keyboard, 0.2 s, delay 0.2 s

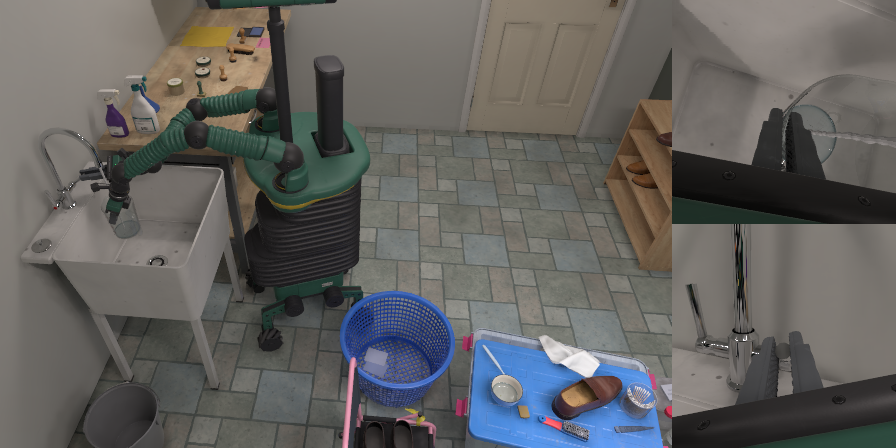R -984 1261 1582, -98 5 -18, -19 -28 94, 14. L -860 1367 1445, -42 90 8, 4 -7 100, 7. Base. Camera 2215, -1 70 72, 100 1 0

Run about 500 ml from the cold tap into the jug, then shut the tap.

R> x5 L> x7
